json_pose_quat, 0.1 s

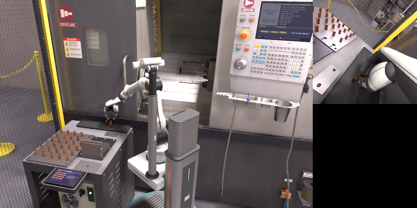R 604 44 943, 8 6 -100, 76 65 9, 18, tips 21 47 177, 34 86 178, 9 86 178, -14 57 94, -30 55 84. Base. Camera -1005 972 1863, 68 -61 -40, -66 -75 1
{"arm": {"position": [0.604, 0.044, 0.943], "rotation": [0.023, 0.418, 0.907, 0.041], "gripper": 0.018, "thumb": [0.021, 0.047, 0.177], "index": [0.034, 0.086, 0.178], "middle": [0.009, 0.086, 0.178], "ring": [-0.014, 0.057, 0.094], "little": [-0.030, 0.055, 0.084]}, "base": [0.000, 0.000, 0.000]}

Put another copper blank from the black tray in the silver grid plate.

{"arm": {"position": [0.604, 0.045, 0.937], "gripper": 0.017, "ring": [-0.014, 0.058, 0.093]}}
